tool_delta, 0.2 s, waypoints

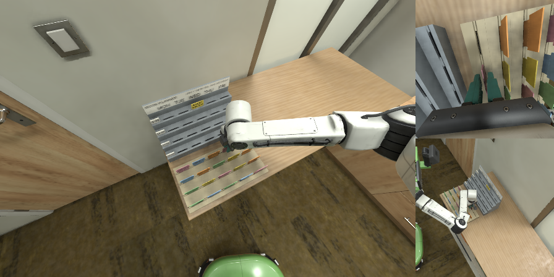R 91 559 254, 0 100 0, 44 0 -90, 16. Base. Head -4 62. Camera 596, 0 88 47, 100 0 0

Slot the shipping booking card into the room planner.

R500500500500500500484 B500500500 E500500
